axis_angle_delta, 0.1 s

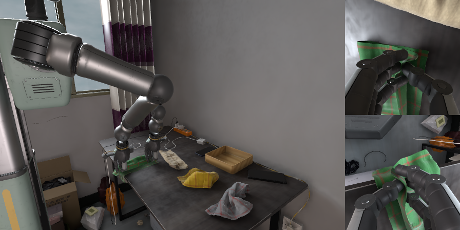R 298 62 757, -4 34 -94, -11 93 35, 0, tips 0 -6 145, 23 -2 145, 0 10 149, -23 -2 145. L 477 93 756, -4 34 -94, 10 -94 -34, 0, tips 0 8 145, 23 -1 145, 0 -8 149, -23 3 145. Base. Camera 146 -873 1255, 43 87 -23, 89 -45 -4

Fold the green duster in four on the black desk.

right position: 0.0 -0.1 0.2; gripper: 3.8; thumb: 0.0 -2.6 0.0; index: 0.0 2.6 0.2; middle: 0.0 2.1 -0.2; ring: 0.0 3.2 0.2
left position: 0.0 -0.1 0.1; gripper: 3.8; thumb: 0.0 2.4 0.0; index: 0.0 -2.8 0.2; middle: 0.0 -2.0 -0.2; ring: 0.0 -2.8 0.2
base: 0.0 0.0 0.0
